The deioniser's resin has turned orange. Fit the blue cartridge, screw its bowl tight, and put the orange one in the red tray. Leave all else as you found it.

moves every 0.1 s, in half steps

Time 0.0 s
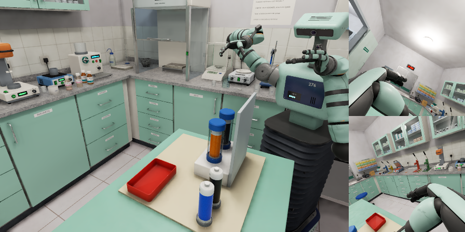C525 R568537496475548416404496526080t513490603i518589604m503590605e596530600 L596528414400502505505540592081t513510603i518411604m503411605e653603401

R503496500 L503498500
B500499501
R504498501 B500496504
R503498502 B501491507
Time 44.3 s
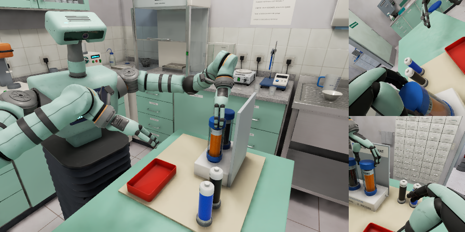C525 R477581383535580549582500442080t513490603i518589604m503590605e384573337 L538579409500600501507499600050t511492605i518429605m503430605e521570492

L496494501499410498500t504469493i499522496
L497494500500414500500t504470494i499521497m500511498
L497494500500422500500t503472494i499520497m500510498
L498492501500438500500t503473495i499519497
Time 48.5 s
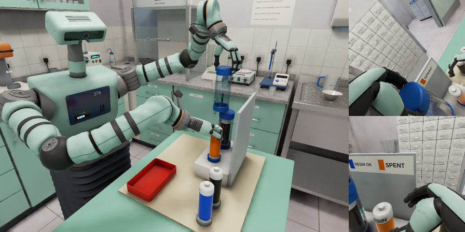C525 R531586399544567560581500441055t513506605i518573606m503573605e425580363 L545539427500600500431500573050t513493604i517430605m504430605e517541501

R503508510e509514514
R510518518
R515524524
R518528527
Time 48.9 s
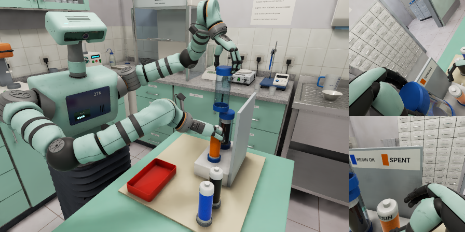C525 R534590403543567560581500441055t513506605i518573606m503573605e428582366 L545539427500600500431500573050t513493604i517430605m504430605e517542501

R516528528t500502500i500498500m500497500
R512522524t500508500i500492500m500491500
R509514516t500511500i500489500m500488500
R502506509t500510500i500489500m500488500e506494508
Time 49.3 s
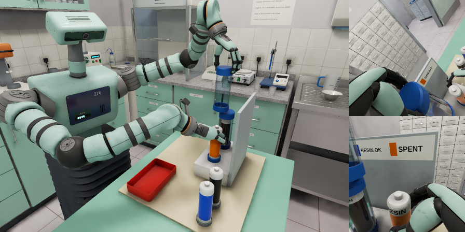C525 R537596408543568560581500441046t513510605i518569606m504568605e430585371 L545539427500600500431500573050t513493604i517430605m504430605e517542501

R500502506t500509500i500495500m500495500e503488500
Rt500499500i500497500m500499500
Rt501512497i500492498m500496498
Rt502524493i499484496m500491497
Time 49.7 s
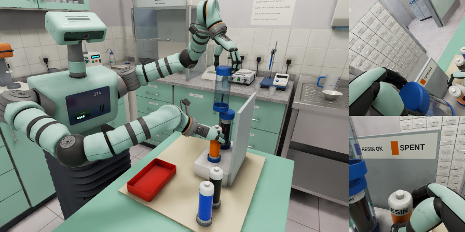C525 R538596408544567560581500441033t513515605i518561606m504562605e431583371 L544539427500600500431500573050t513493604i517430605m504430605e517542501

Rt503532489i499480494m500489496
hold
Rt502531489i499479493m501487496
Rt502529490i500480494m501488497
R497492500t502528491i500481495
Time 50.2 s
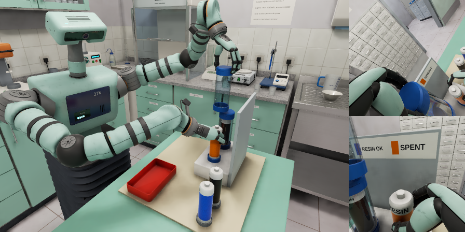C525 R538597409544567560581500441030t513517604i517560605m504561605e431583371 L544539427500600500431500573050t513493604i517430605m504430605e517542501

R497488500t501526492i500483495m500489497
R496480501t501524493i499485496m500490497
R494474500t501521494i499487496m500491497
R492470499498500501500t501519495i499488497m500492498
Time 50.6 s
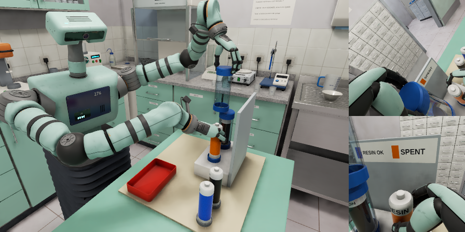C525 R538594408543568560581500441031t512517605i518560605m504561605e431581370 L545539427500600500431500573050t513493604i517430605m504430605e517542501

R487468500495500504500t501517496i499489497
R482472500490498506500
R473478502484498509500t502518496
R463484500479498512500t502520495i499488497
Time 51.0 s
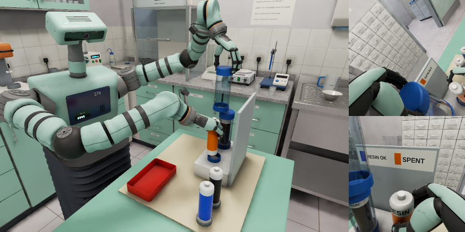C525 R534589408540574554581499442031t512516605i518560605m503561605e431574368 L545539427500600500431500573050t513493604i517430605m504430605e517542501

R455490499474498516500t502522495
R451494497471498519500t502523494i500487497m500491498
R448500497470498520500i500486496
R448504497470496520500m501491497
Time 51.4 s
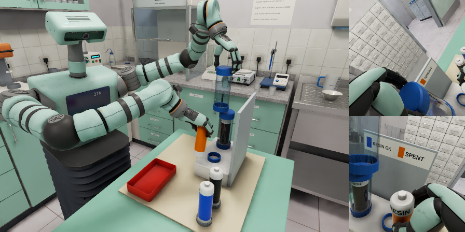C525 R524589407528588538582498443031t512517605i518560605m503561606e429564365 L545539427500600500431500573050t513493604i517430605m504430605e517542501

R449508496470496520500t502522494e496464498
R450510493470498520500i499487497e498470501
R450512493470498520500e497464503
R450516493470496520500
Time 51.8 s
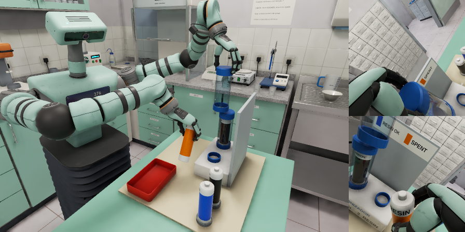C525 R514592406516597519583497445031t513516605i518560605m504561605e428556364 L545539427500600500431500573050t513493604i517430605m504430605e517542501

R450518493470496520500
R450520493470498520500 Lt501472495m500509499
R452520493470498520500
R455522493470498520500t501521495
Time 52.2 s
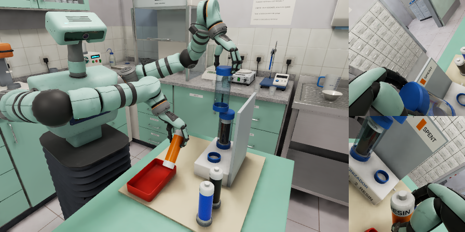C525 R502598403500600494585497448031t513516605i518560605m504561605e427548366 L545539427500600500431500573050t512493604i517430605m503430605e517542501

R455524493470498520500e508460528
R457526492469498519500
R458526494469496519500
R462526495470498520500 Lt502473495i500518497
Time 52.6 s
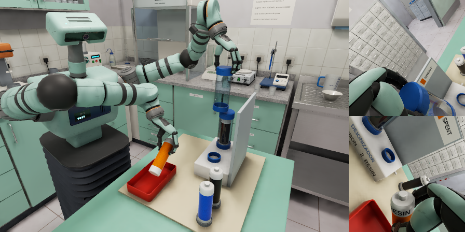C525 R493604400486595471587497450031t513516605i518560605m504560605e429540372 L545539427500600500431500573050t512493604i517430605m503430606e517542501

R466528494470498520500t501520495i500488497m500492498
R471528496470498520500
R473528496471498519500
R480524498476498515500m500492497e521496550
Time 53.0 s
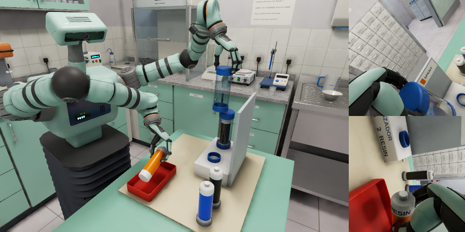C525 R486611398473582450588499452031t513516605i518560605m504561606e433538382 L545539427500600500431500573050t512493604i518430605m503430606e517542501

R486518499481498511500e516494544
R492510499486500509500e513506528
R494504500494500505500e508508512
hold
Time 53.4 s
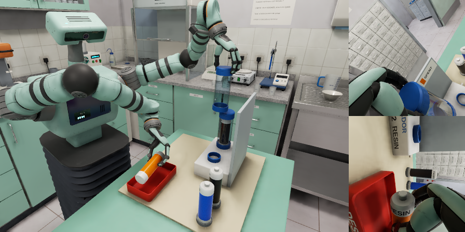C525 R484614398468574441588500452031t513516605i518560605m503560605e436538389 L545539427500600500431500573050t512493604i518430605m503430606e517542501

hold
hold
R496496501497500500500
hold
